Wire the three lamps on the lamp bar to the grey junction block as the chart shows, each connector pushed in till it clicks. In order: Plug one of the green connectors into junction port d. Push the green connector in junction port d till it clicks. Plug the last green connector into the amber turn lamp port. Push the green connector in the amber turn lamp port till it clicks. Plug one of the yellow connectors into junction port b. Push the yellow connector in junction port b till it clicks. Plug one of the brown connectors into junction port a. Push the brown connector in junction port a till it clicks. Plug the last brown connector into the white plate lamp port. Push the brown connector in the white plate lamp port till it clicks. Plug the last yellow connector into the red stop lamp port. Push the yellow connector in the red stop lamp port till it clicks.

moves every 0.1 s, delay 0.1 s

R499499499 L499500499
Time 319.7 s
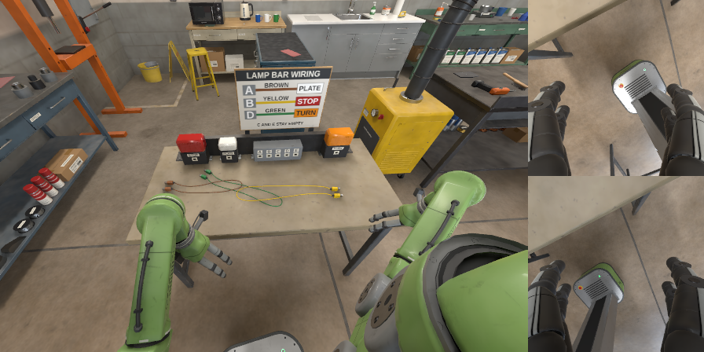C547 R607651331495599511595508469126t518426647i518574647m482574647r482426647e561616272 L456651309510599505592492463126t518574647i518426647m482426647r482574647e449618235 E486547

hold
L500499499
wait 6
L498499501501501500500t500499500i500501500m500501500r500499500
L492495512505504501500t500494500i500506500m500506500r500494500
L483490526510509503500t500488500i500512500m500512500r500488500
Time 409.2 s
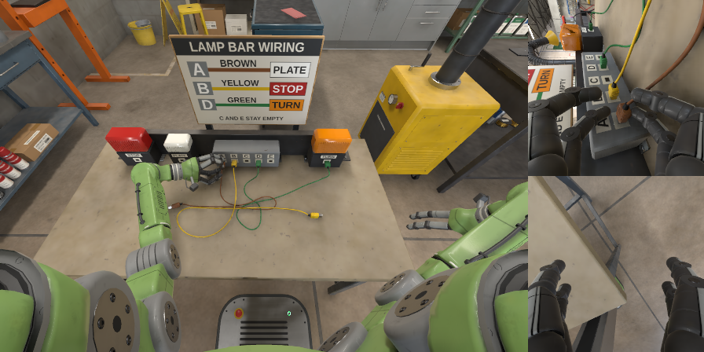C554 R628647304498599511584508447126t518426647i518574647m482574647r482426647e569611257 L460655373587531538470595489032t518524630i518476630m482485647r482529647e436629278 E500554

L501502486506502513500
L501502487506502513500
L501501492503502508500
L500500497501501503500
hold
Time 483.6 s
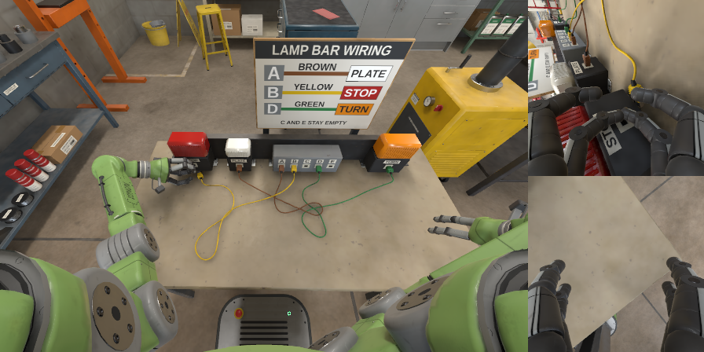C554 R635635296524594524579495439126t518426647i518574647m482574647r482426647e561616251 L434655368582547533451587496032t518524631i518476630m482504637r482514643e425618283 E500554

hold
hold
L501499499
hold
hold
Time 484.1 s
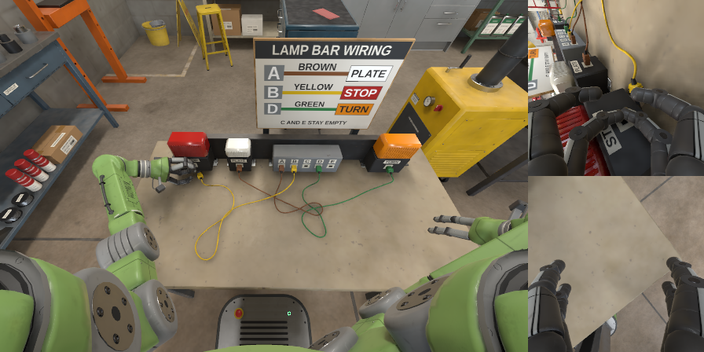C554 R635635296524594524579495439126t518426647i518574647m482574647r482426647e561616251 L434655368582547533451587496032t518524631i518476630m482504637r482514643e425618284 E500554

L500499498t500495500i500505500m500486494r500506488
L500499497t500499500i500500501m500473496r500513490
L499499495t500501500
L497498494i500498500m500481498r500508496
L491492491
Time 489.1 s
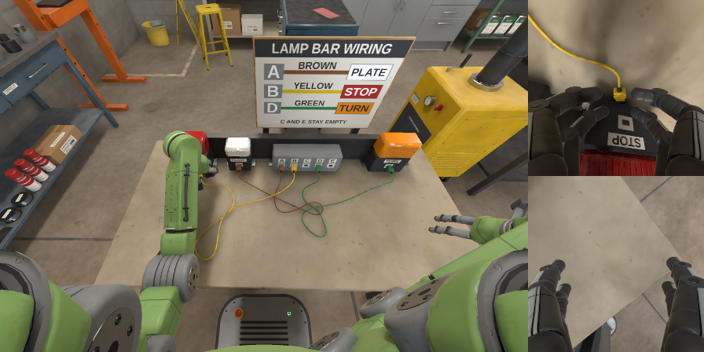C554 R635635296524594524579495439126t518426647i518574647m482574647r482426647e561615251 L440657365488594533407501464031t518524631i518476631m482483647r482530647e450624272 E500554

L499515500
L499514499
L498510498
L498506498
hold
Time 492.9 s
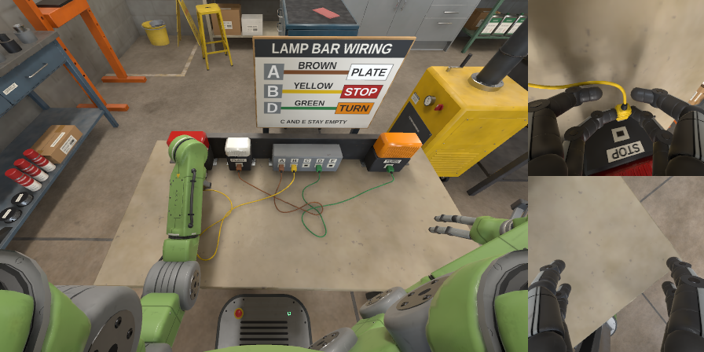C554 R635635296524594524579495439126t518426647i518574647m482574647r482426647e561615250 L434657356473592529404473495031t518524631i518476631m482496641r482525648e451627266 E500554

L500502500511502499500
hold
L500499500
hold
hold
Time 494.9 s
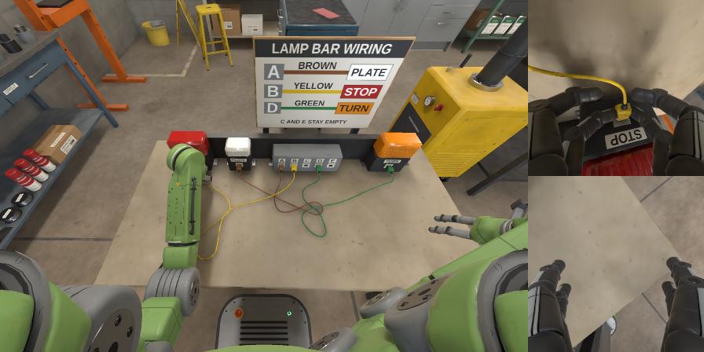C554 R635635296524594524579495439126t518426647i518574647m482574647r482426647e561615251 L433658366475585546403475494031t518524631i518476631m482496641r482525648e450630265 E500554

L500499502
hold
hold
L500499502
L500499503
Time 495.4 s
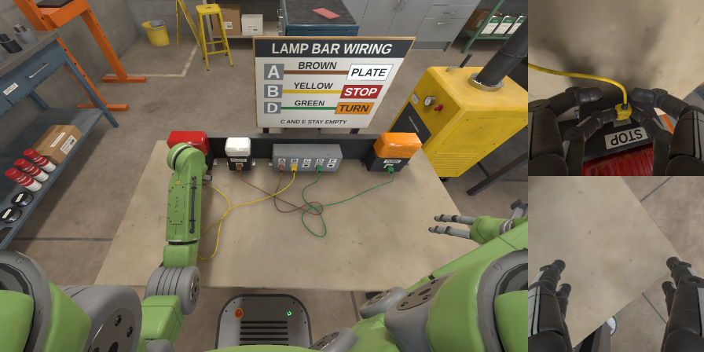C554 R635635296524594524579495439126t518426647i518574647m482574647r482426647e561615251 L433658367475585546403475494031t518524631i518476631m482496641r482525648e450630266 E500554

L500499503
hold
hold
Lm500486504r500506500
Lm500485505r500509500
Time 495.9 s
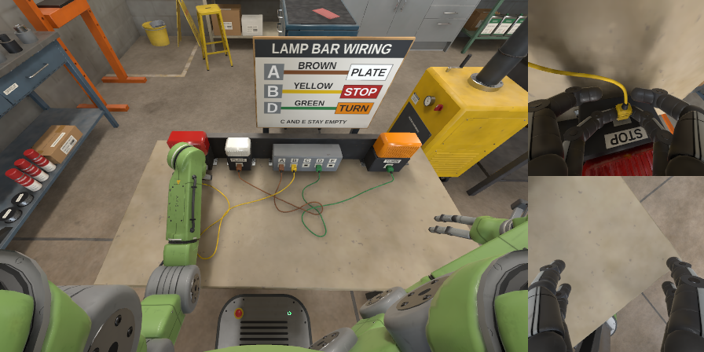C554 R635635296524594524579495439126t518426647i518574647m482574647r482426647e561615251 L433658368475585546403475494031t518524631i518476631m482496640r482525648e450630267 E500554

Lm500484506r500511500
Lm500489504r500506500
Lm500499501r500499499
Lm500504500r500495499
hold
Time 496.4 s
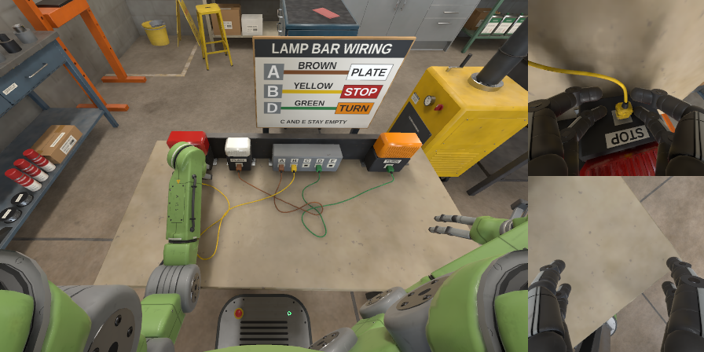C554 R635635296524594524579495439126t518426647i518574647m482574647r482426647e561615251 L433658368475585546403475494031t518523631i518476631m482480646r482533648e450630266 E500554

Lm500504500r500497499
hold
hold
hold
L498499485499502500500
L496499473499504500500
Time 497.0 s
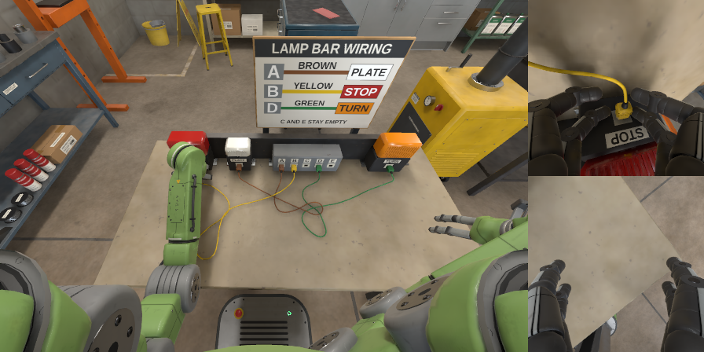C554 R635635296524594524579495439126t518426647i518574647m482574647r482426647e561615251 L433658368476585546403475495031t518524631i518476631m482485646r482529647e450630266 E500554

L496499478499503500500
hold
hold
L500500500
Lm500510498r500490500
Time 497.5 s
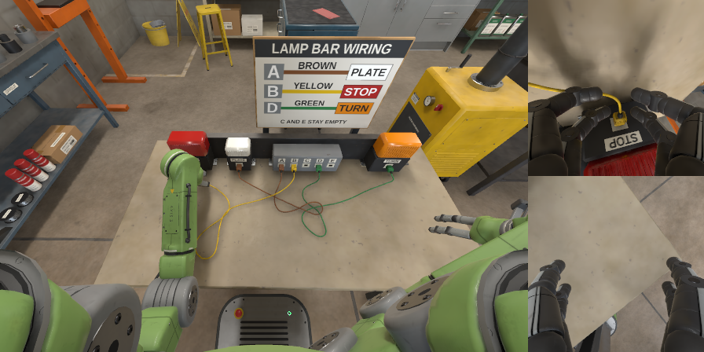C554 R635635296524594524579495439126t518426647i518574647m482574647r482426647e561615251 L432658361477586546403475498031t518524631i518476631m482485646r482529647e450631260 E500554

Lm500516493r500486498
Lm500516493r500483495
Lm500515492r500484494
Lm500514491r500484493
Lm500514491r500485493
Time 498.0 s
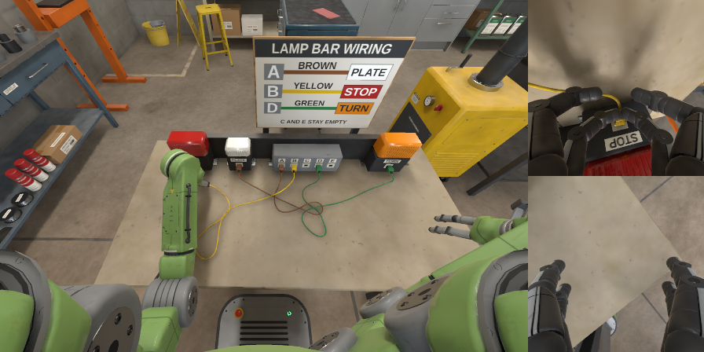C554 R635635296524594524579495439126t518426647i518574647m482574647r482426647e561615251 L433658361477586546403475498031t518524631i518476631m482500640r482514643e450631260 E500554

Lr500485493
Lm500514491
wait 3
L499500502
L499500505
L500500507
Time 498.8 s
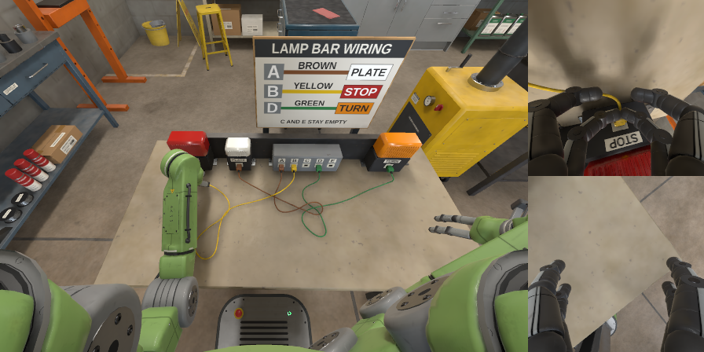C554 R635635296524594524579495439126t518426647i518574647m482574647r482426647e561615251 L432658361477586545403475498031t518524631i518476631m482501640r482513643e450631260 E500554

L500500508
L500500509
L500500510
L500501509
L500500509
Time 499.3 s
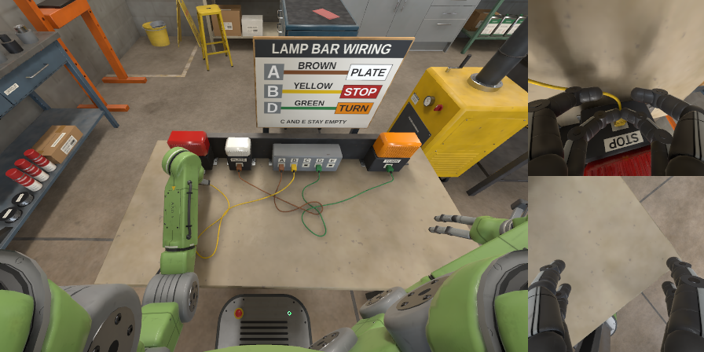C554 R635635296524594524579496439126t518426647i518574647m482574647r482426647e561615252 L432658363477586545403475498031t518524631i518476631m482500640r482513642e450631263 E500554

L500500510
L500501511
L500503508
L500503509
hold
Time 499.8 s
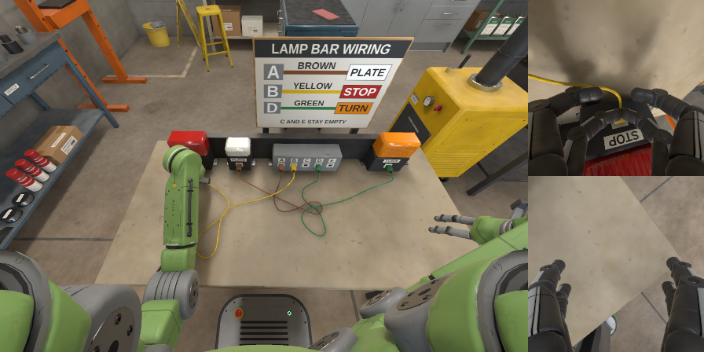C554 R635635297524594524579496439126t518426647i518574647m482574647r482426647e561615252 L432657365476586546403475498031t518524631i518476631m482501639r482514642e450630265 E500554

hold
hold
L500503508m500507496r500492497
L500503507m500501500r500499500
L500502505t500501500i500499500m500499500r500501500
L500500503t500502500i500498500m500498500r500502500
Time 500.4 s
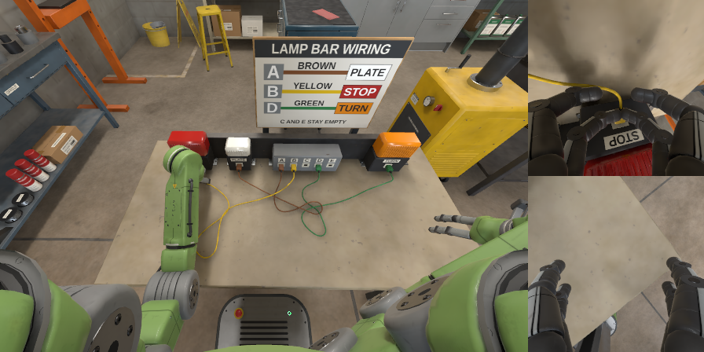C554 R635635297524594524579496439126t518426647i518574647m482574647r482426647e561615252 L432658365476586546403475497031t518524631i518476631m482501639r482514641e450630265 E500554

L502493498t500503500i500497500m500497500r500503500
L504483492t500503500i500496500m500496500r500504500
L503471485t500506501i500491503m500485497r500509494
L502460482t500509503i500487510m500474495r500515492
L500454485t500511508i500484515m500470497r500519495
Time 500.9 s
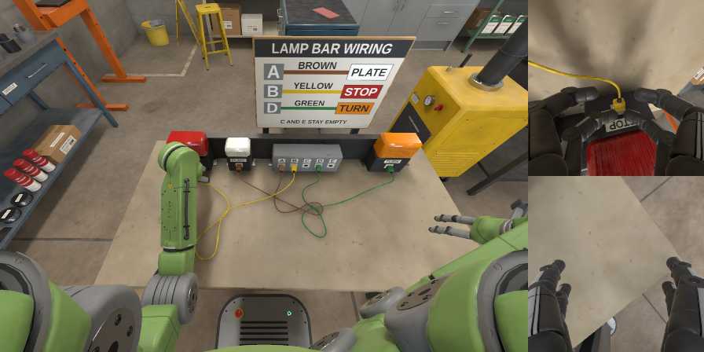C554 R635635296524594524579495439126t518426647i518574647m482574647r482426647e561615250 L434649360477586546403475498044t518530631i518470632m482492638r482520638e450629261 E500554

L497452490t500514515i500487511m500472506r500520506e499485513
L493449491499500498500t500514512i500485506m500478511r500516512e497482515
L490446488500500497500t500508507i500491502
L482449480500501495500t500501501i500496501
L475461472500501493500t500497500i500501500
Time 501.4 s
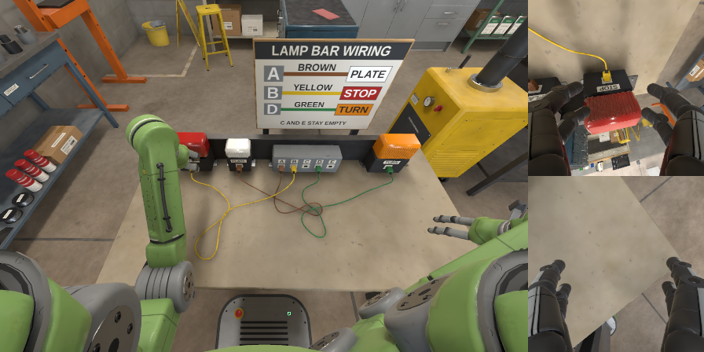C554 R635636296524594524579495439126t518426647i518574647m482574647r482426647e561616250 L431624353480586547402478499083t518548647i518448646m482456646r482545646e449621266 E500554

L471491468501500493500t500496499i500503500
L471523469501500493500t500498500i500504500
L477536476501501495500i500505500
L485532484500500497500i500505500
L493520492
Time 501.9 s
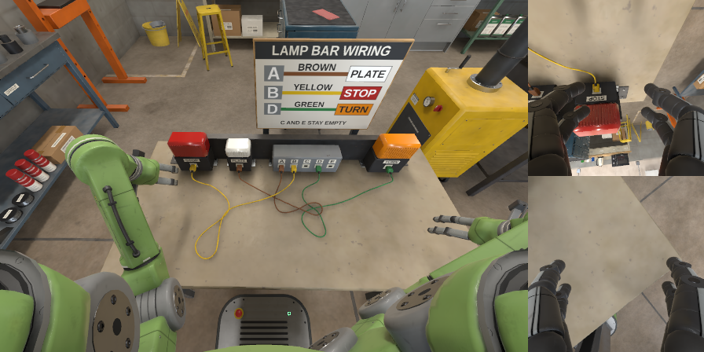C554 R635636296524594524579495439126t518426647i518574647m482574647r482426647e561616251 L419627340490587549401489500075t518544646i518453646m482456646r482545647e447621256 E500554

hold
L499500499500500500500
hold
hold
L500500499
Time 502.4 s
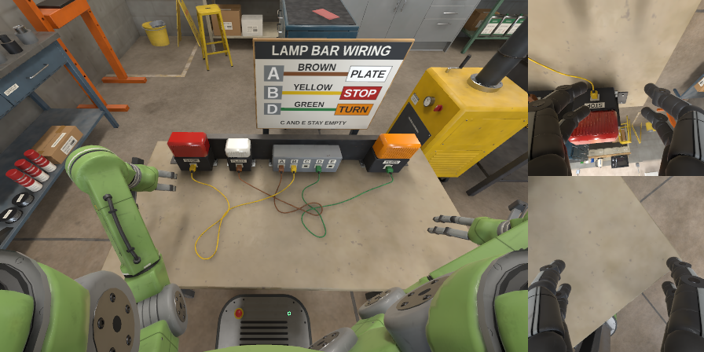C554 R635636296524594524579495439126t518426647i518574647m482574647r482426647e561616251 L417631339491587548401490499072t518544647i518455646m482455646r482545647e447624253 E500554

hold
hold
hold
hold
hold
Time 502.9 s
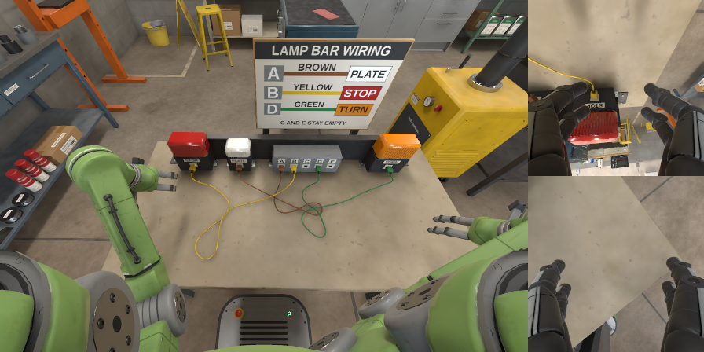C554 R635636296524594524579495439126t518426647i518574647m482574647r482426647e561616251 L418631339491587548401490499072t518544647i518455646m482455646r482545647e447624253 E500554

hold
hold
hold
hold
hold
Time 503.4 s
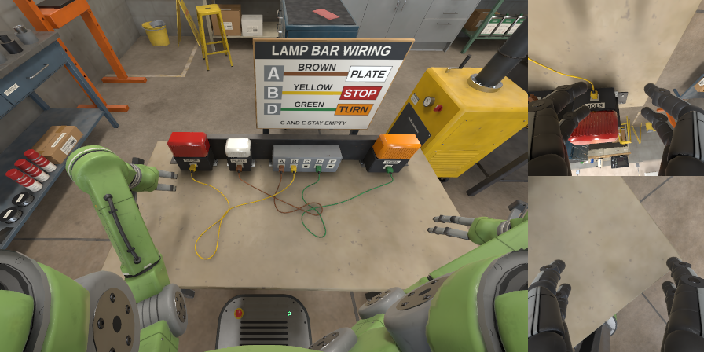C554 R635636296524594524579495439126t518426647i518574647m482574647r482426647e561616251 L418631339491587548401490499072t518544647i518455646m482455646r482545647e447624253 E500554

done
